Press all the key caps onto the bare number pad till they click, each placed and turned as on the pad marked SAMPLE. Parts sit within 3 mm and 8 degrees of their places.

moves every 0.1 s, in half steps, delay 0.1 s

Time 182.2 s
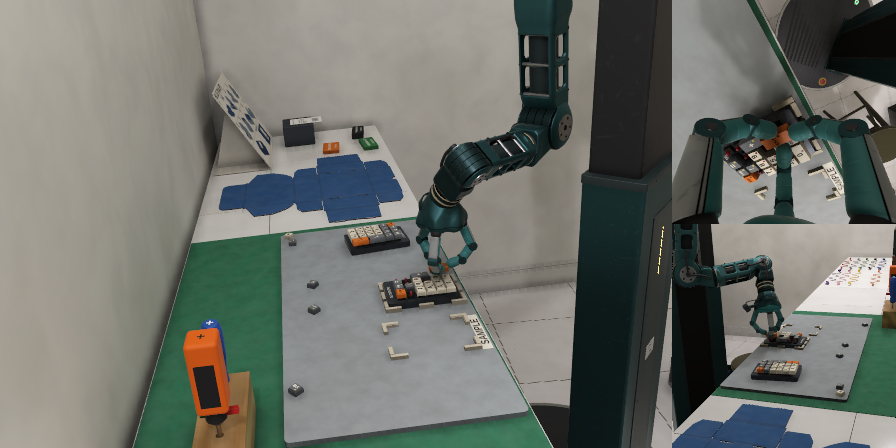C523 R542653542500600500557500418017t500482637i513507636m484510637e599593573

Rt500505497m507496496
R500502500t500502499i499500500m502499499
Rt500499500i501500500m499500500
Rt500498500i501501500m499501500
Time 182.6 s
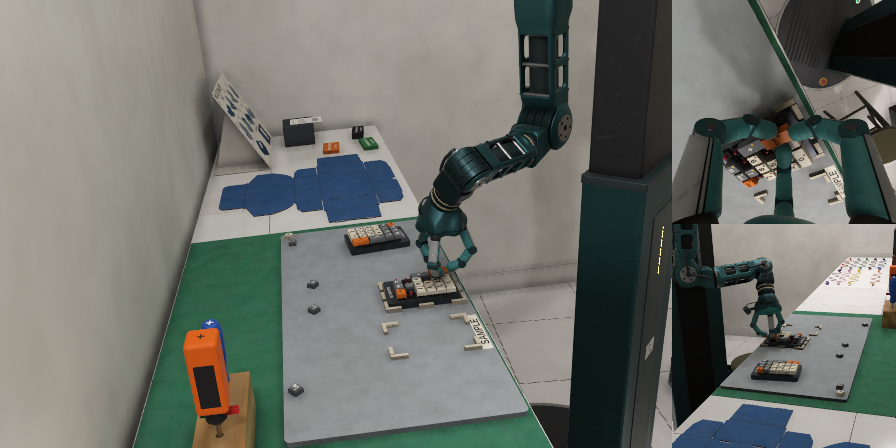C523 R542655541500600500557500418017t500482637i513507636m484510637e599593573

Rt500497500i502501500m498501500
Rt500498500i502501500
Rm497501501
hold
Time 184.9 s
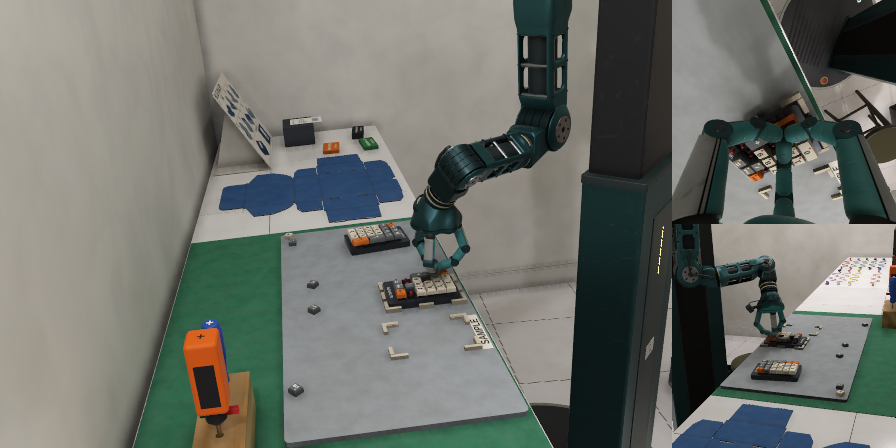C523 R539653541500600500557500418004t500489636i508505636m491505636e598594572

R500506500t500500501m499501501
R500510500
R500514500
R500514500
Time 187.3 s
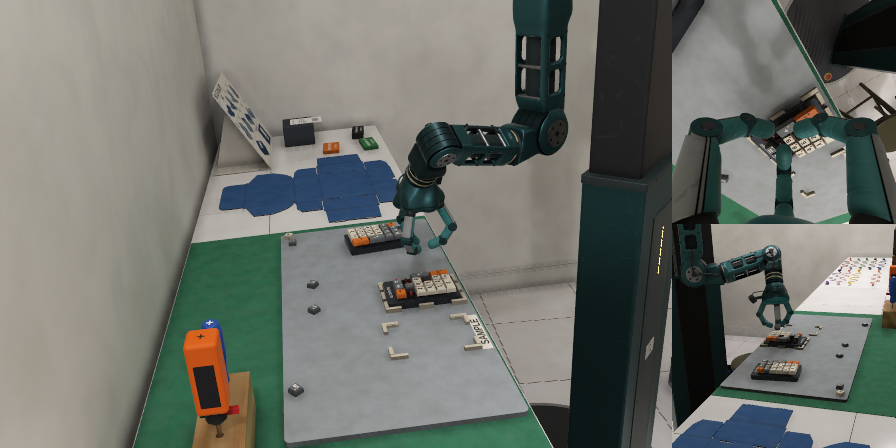C523 R530643548501600500546499411024t500479637i518510637m482510636e594594567

R407446576502538502500
R406448578502536500500
R406448578502534500500
R406448578502534502500
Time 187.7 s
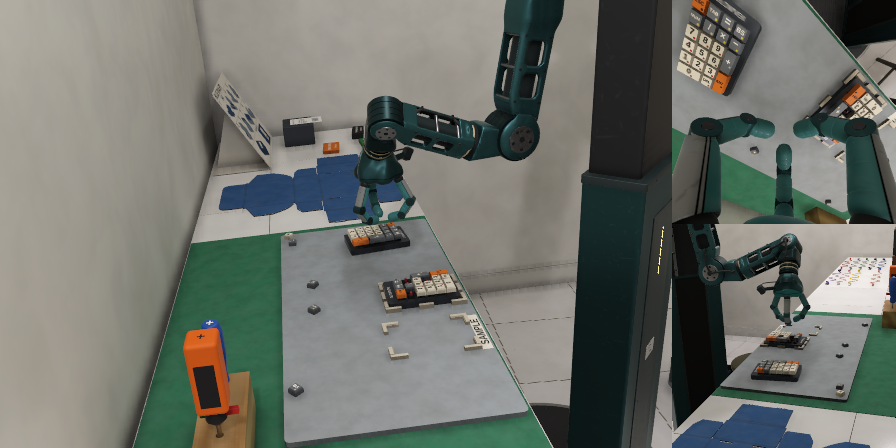C523 R512632564500600499522499402024t500479637i518510637m482510636e577593562

R406448578502532502500
R407450576502530502500
R407450576502530502500
R407450576502530502500
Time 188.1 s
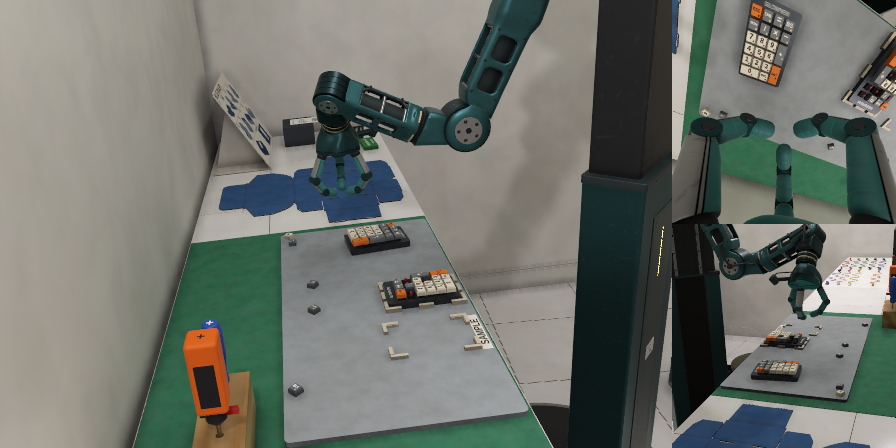C523 R492621580500600500498500400024t500479637i518510637m482510636e554586564

R406450578502534502500
R409452576500538502500
R418456569500540502500
R429462559500536502500
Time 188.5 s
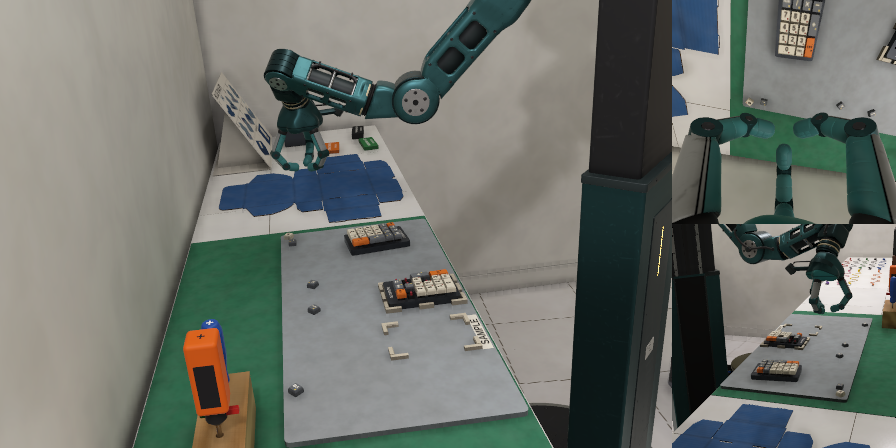C523 R473611596499600500474500403024t500479637i518510637m482510636e532570572

R452476540500528500500
R477488519500520498500
R493496505500512498500
hold
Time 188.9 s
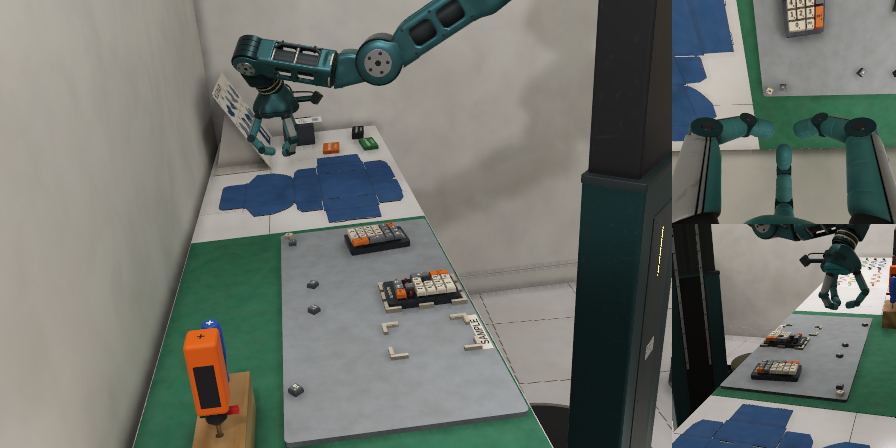C523 R462606605500600500454500411024t500479637i518510637m482510636e519553578

hold
hold
R500504500
R500512500e500512500
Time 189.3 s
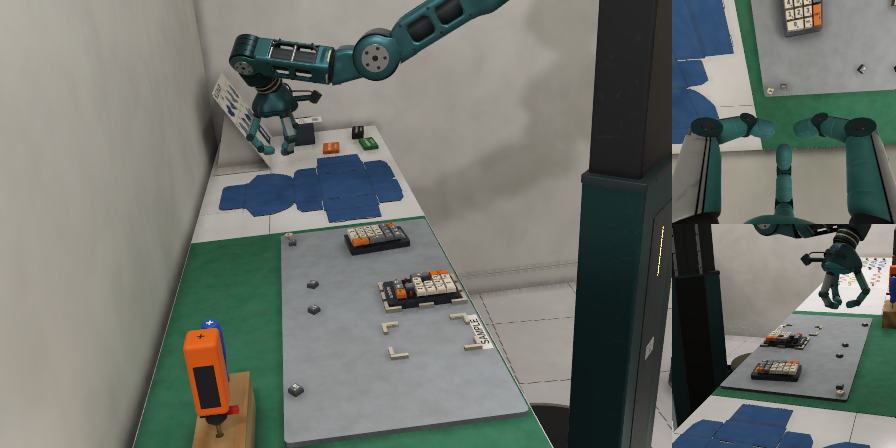C523 R462605605500600500452500412024t500479637i518510637m482510636e518552578

R502522500e500524500
R502534500e500536500
R500546500e500540500
R500554500e500542500
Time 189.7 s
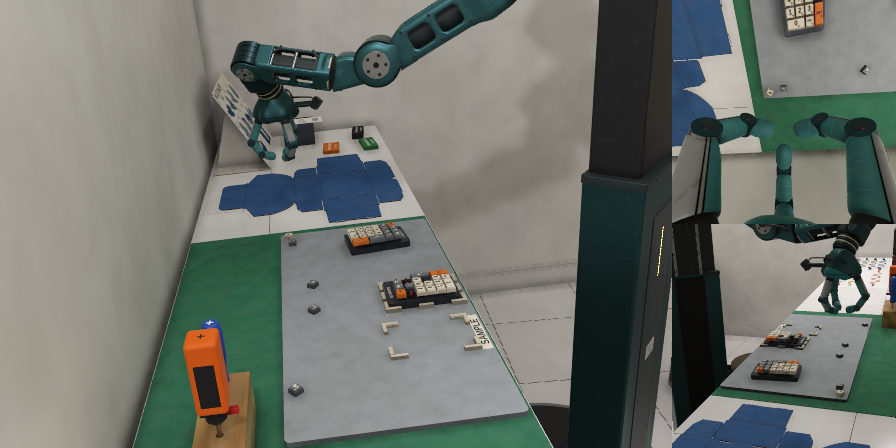C523 R462610605500600500452500412024t500479637i518510637m482510636e519556578

R498544500e498540500
R500542500e498542500
R500542500e500544500
R502544500e500544500
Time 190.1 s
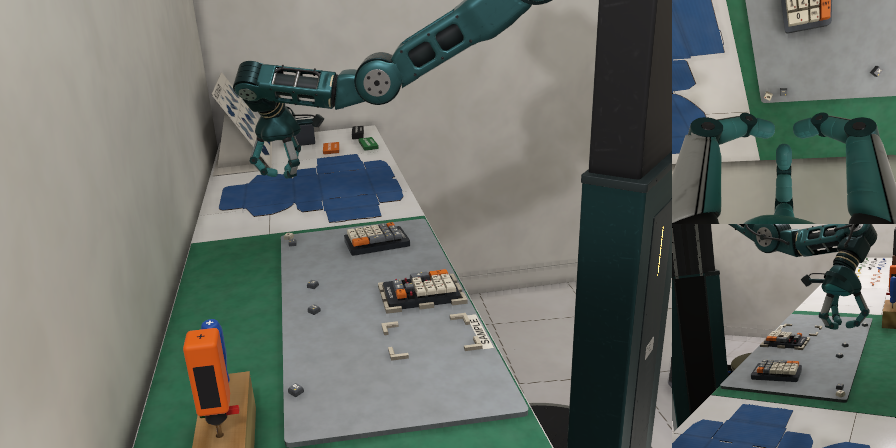C523 R462620605500600500452500412024t500479637i518510637m482510636e518565578

R500540500e500542500
R500542500e500542500
R500540500e500542500
R500540500e500542500
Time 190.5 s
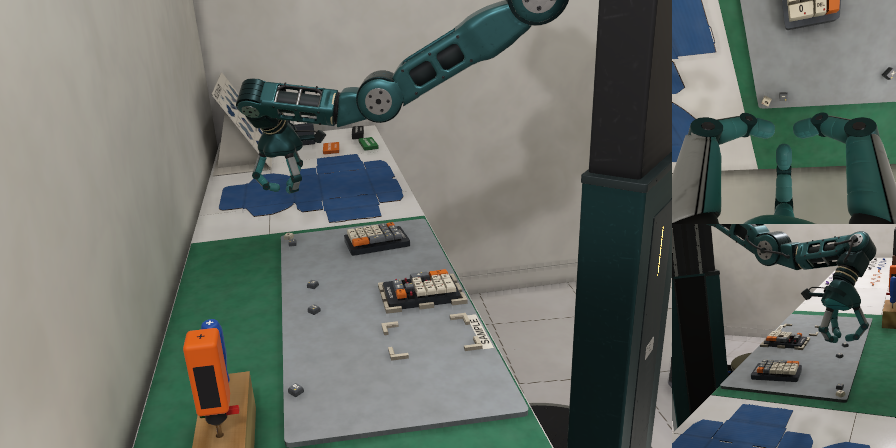C523 R462629605500600500452500412024t500479637i518510637m482510636e518574578

R500540500e500542500
R500544500e500542500
R500542500e500542500
R500542500e500542500
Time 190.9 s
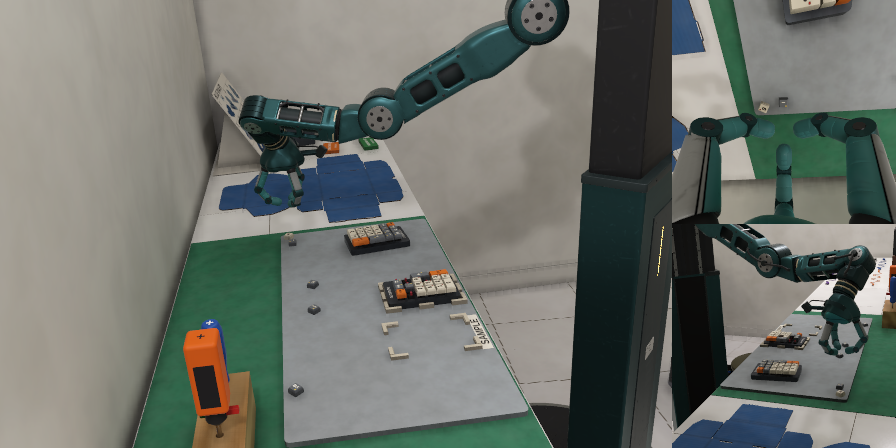C523 R462638605500600500452500412024t500479637i518510637m482510636e518582578

R500540500e500542500
R500540500e500542500
R500534500e500542500
R500524500e500536500
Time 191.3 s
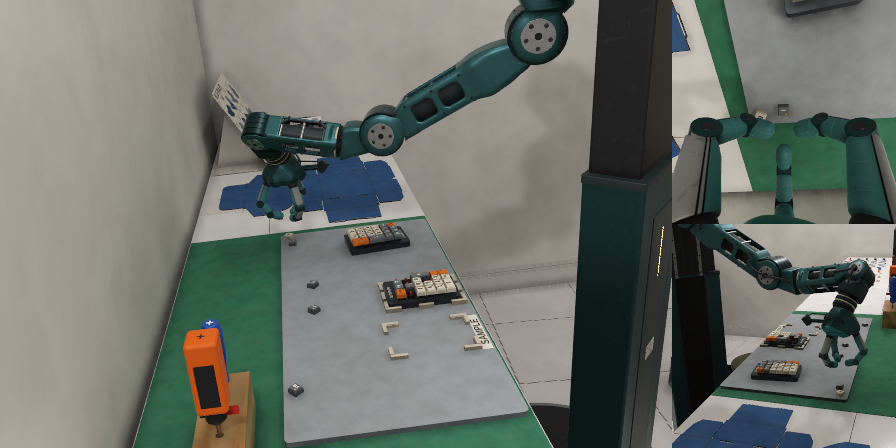C523 R462646605500600500452500412024t500479637i518510637m482510636e518591578

hold
hold
hold
R502502500
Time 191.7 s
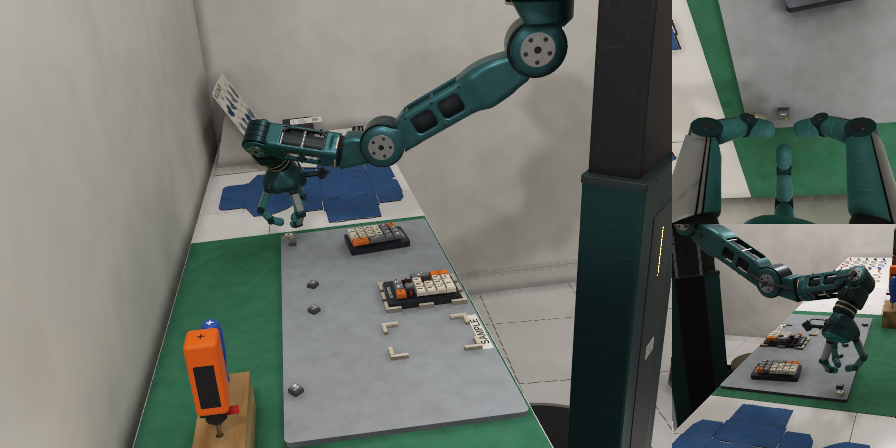C523 R462649605500600500452500412024t500479637i518510637m482510636e518596578

hold
hold
R502510502
R502520502
R502520502
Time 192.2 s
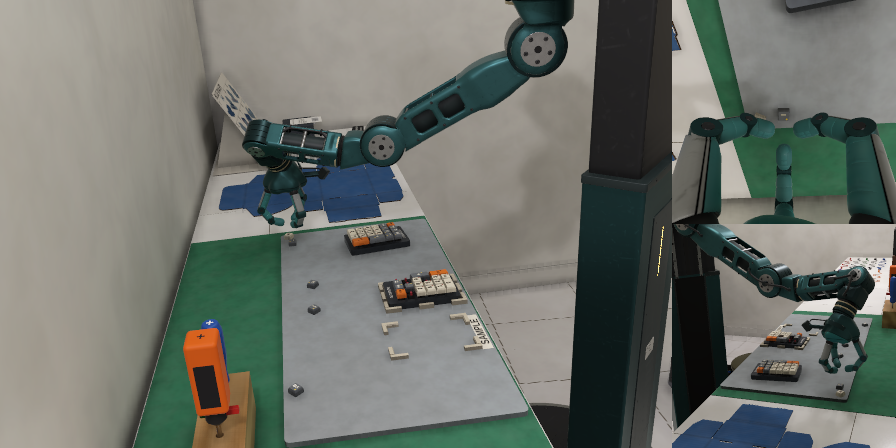C523 R462650605500600500452500412024t500479637i518510637m482510636e519596578

R500510500
hold
hold
R500500500
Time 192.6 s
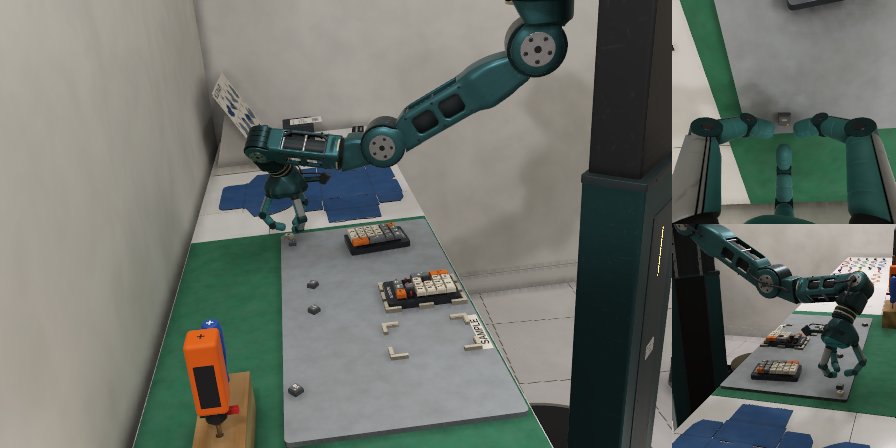C523 R462652605500600500452500412024t500479637i518510637m482510636e519596578

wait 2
R500520500500500498500
R498540500
R498544500
R500534500
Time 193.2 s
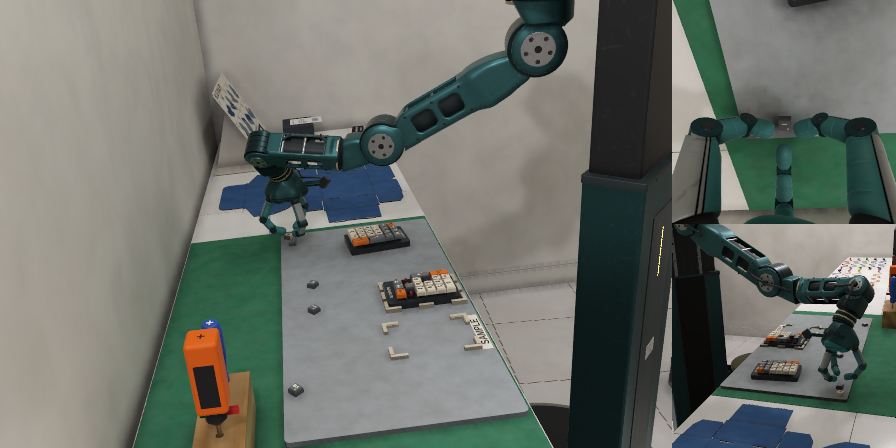C523 R462656605501600500452500412024t500479637i518510637m482510636e518595578

R500520500
R500512500
hold
hold
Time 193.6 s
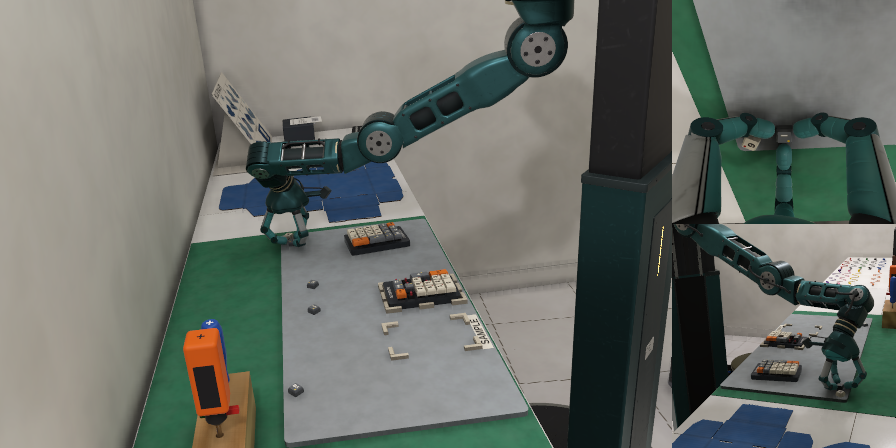C523 R462662605501600500452500412024t500479637i518510637m482510636e517593578

hold
Rt500506500i495497500m504498500
hold
Rt500506500m504498500
Rt500499499i500500499m504497500
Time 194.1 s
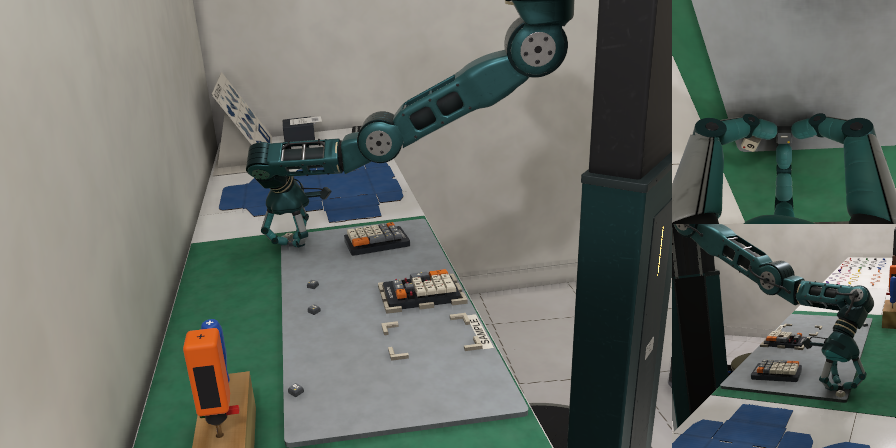C523 R462662605501600500452500412018t500483637i515509637m484509637e517594578

Rt500501498i497498498m501499499
Rt500503497i495497496m504498497
Ri494496497
Rt500504498i494496496
hold
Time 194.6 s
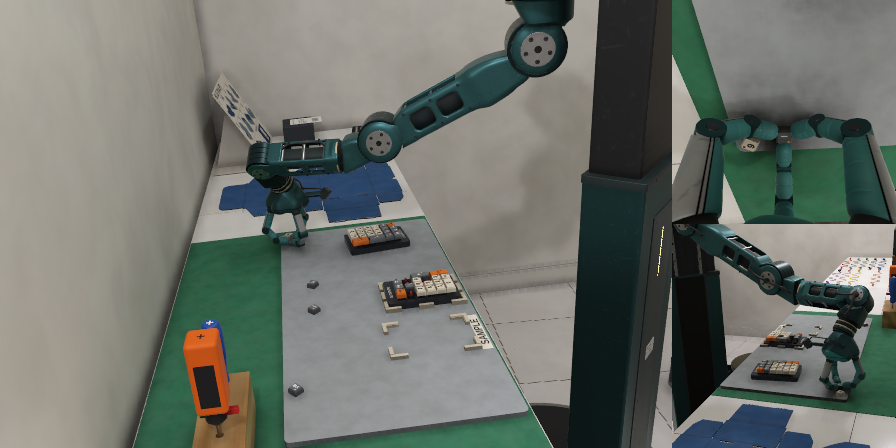C523 R462662605501600500452500412017t500483636i515509637m486508636e517594578

Rm504498497
hold
R500496500502498500500
R500486500502492500500i493496496
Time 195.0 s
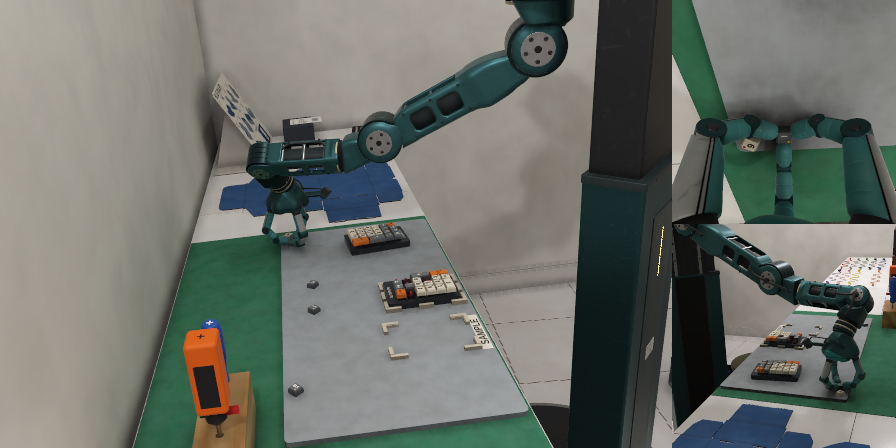C523 R462662605501600500452500412017t500483636i515509637m486508636e517594578

R505472495502486502500
R514458488503480505500i493495496
R523454477505478509500t500505497i493495495
R530458470506482517500i492495495m505497497
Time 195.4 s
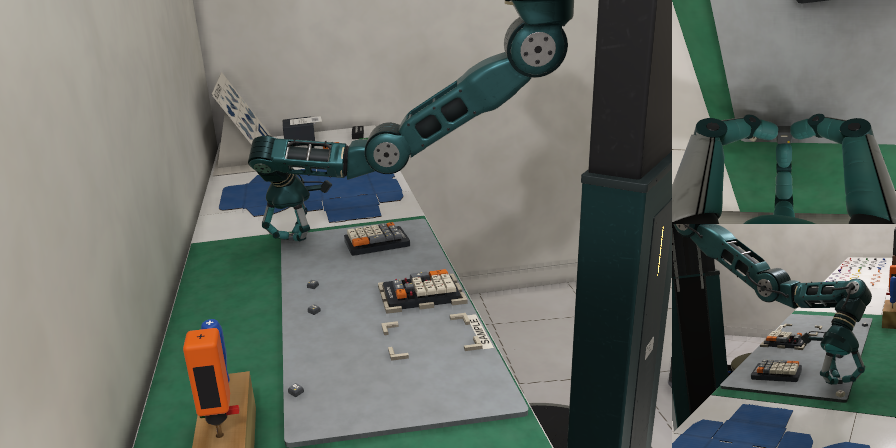C523 R463656604499600502461501408017t500483637i515509637m486508636e522601576

R535464467504490527500i492494494m506497496
R537472465500502540500i492494494
R538476463494514556500i492494494
R542480461485528567500i492494494
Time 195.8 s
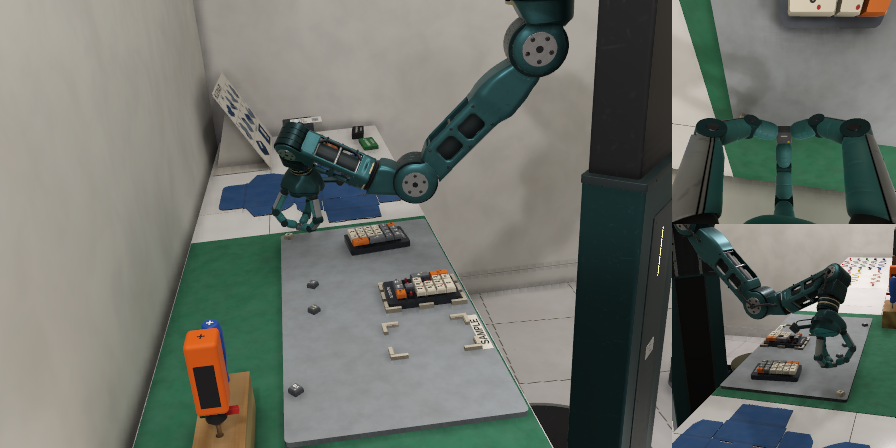C523 R469648598479598504467497405016t500483637i515509637m486508636e535617572

R544484460469542574500
R542488459455554575500
R538492461442562565500i492494494
R535494465434566553500i492494494
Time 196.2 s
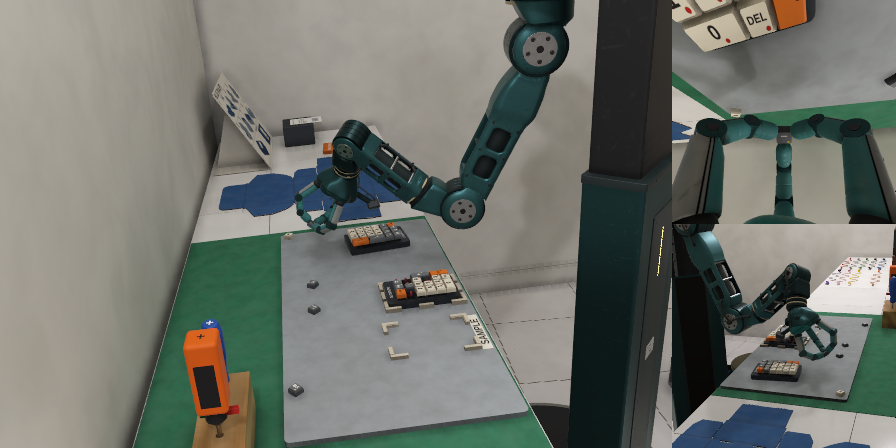C523 R476644589435576501453460421016t500483637i515509637m486508636e559632569

R533496468429566543500i492494494
R530496470425566532500i492494494
R528496470422566523500i492494494
R526496471421566515500i492494494
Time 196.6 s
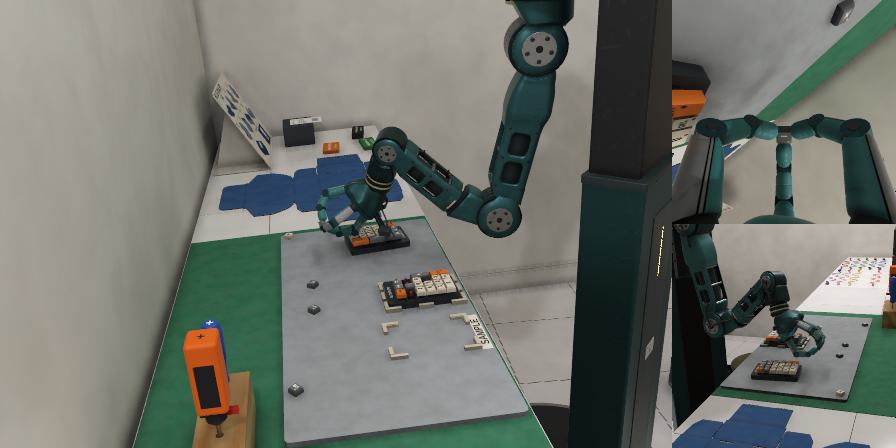C523 R483642582415552506448417478016t500483637i515509637m486508636e576636568

R526496471420566509500i492493494
R524496471421566501500i492493494
R524496471420564493500i492493494
R524496471421564487500i492493494
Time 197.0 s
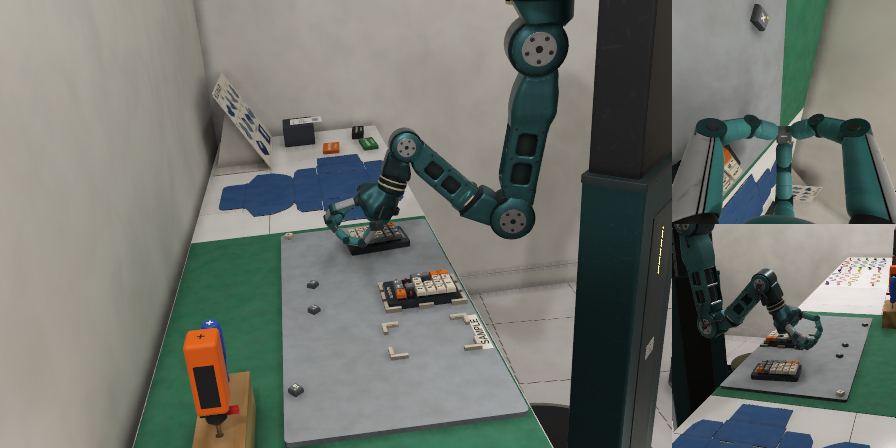C523 R488641576417552519461421548016t500483637i515509637m486508636e581637567

R526496469422562479500i492493494
R527496467425560471500i492493494m505496497
R531496464428558464500i492493494
R536498461431556456500i492493494
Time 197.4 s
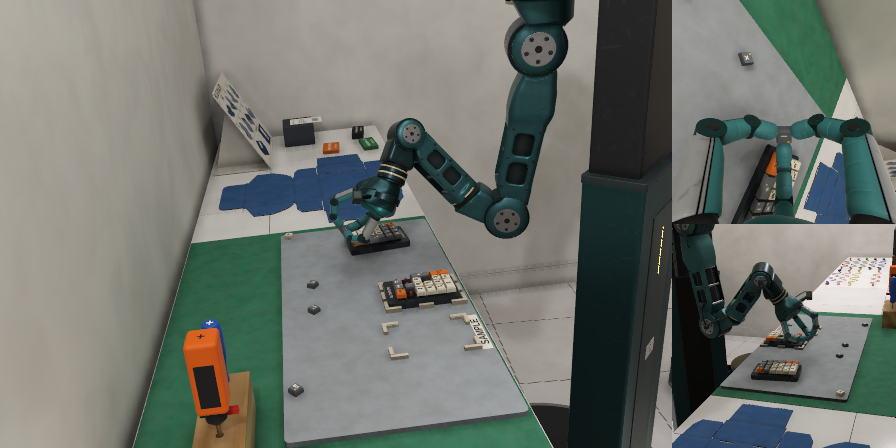C523 R494641570435574518486465593016t500483637i515509637m486508636e578637568

R543500453435556448500i492493494
R553504441444554442500i492493494
R569510423458546440500i492493494
R579518414475534446500i492493494
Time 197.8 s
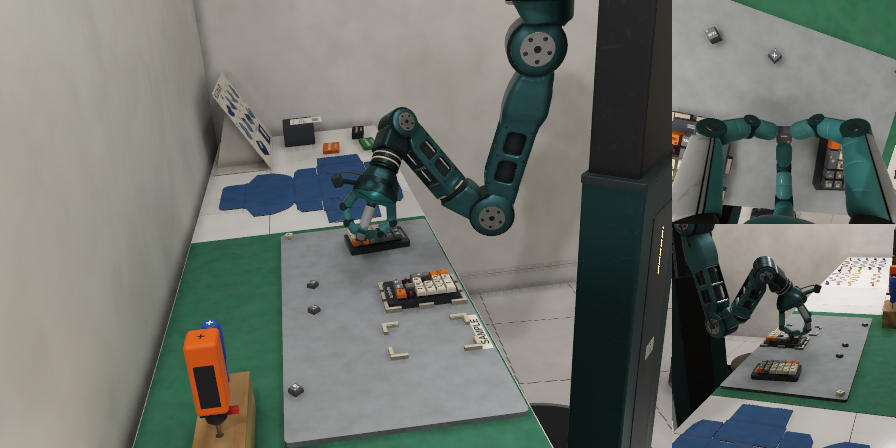C523 R504642559469595499522508597016t500483637i515509637m486508636e571635569

R576526418495520461500i492493494
R561530436508510475500i492493494
R540530459512504488500t500506497i492493494
R519526478511504493500i492493494
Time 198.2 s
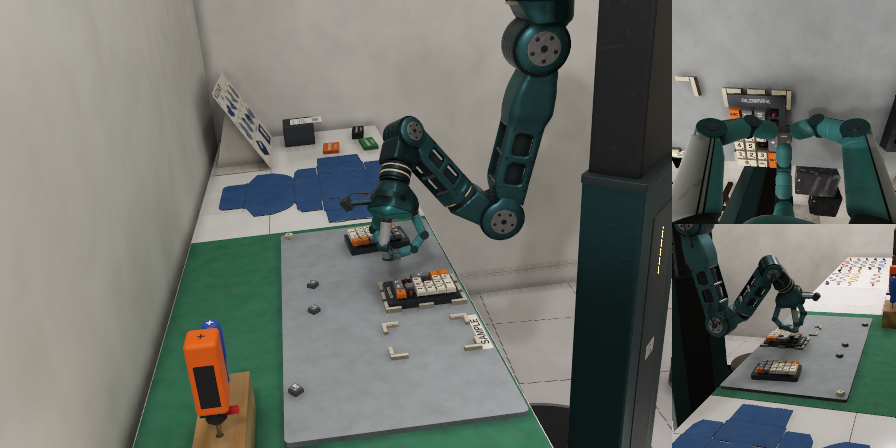C523 R520647543497600495541506591016t500483637i515509637m486508636e575636565

R507516491i492493494m505496497
Ri492493493
R500502500500500500500i492493493
Ri492493493m505496496
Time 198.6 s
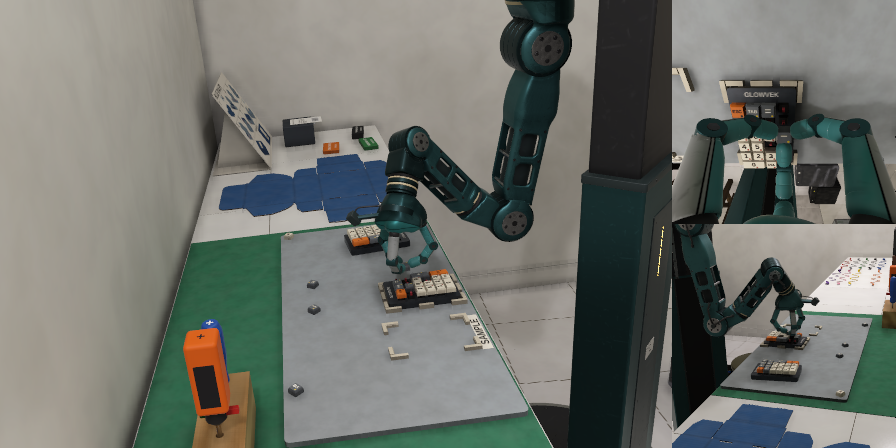C523 R522650540500600500542500591016t500483637i515509637m486508636e578637564

Ri492493493m505496496
Ri492493493m505496496
Ri492492493m505496496
Ri492492493m505496496
Ri492492493m505496496
Ri492492493m504496496
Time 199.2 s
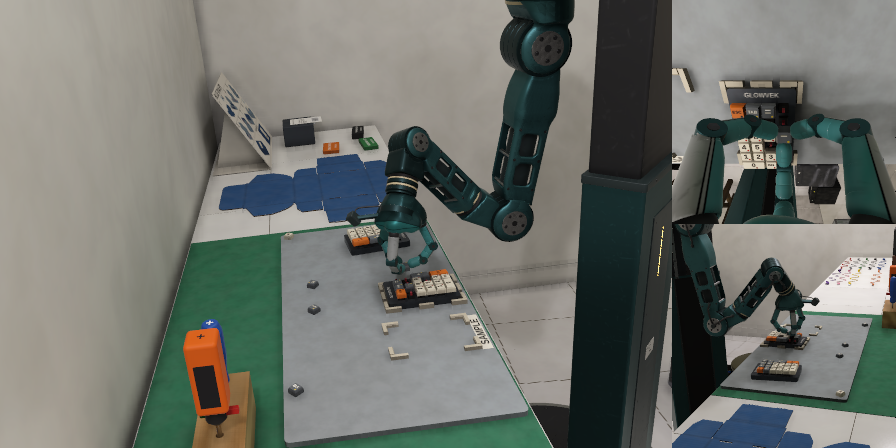C523 R522650540500600500542500591016t500483637i515509637m486508636e578637563

Ri492492493m504496497
Ri493492493m504496497
Ri493492493m504496497
Ri493492493m504496497
